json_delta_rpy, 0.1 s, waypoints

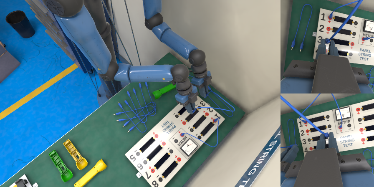R 551 -82 217, 54 -11 -84, -24 -97 -2, 12. L 567 66 165, 54 -15 -83, -21 -98 4, 12. Base. Camera 525 -465 1011, -26 35 -90, 82 58 -1

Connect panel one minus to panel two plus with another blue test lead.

{"right": {"position": {"x": 54.2, "y": -11.6, "z": -58.9}, "rotation": {"roll": -2.1, "pitch": -2.0, "yaw": 1.5}, "grip": 0.00}, "left": {"position": {"x": 31.8, "y": -13.0, "z": -34.3}, "rotation": {"roll": 1.8, "pitch": 1.2, "yaw": -0.7}, "grip": 0.00}, "base": {"forward": -0.5, "left": -0.8, "turn_left": 0.0}}
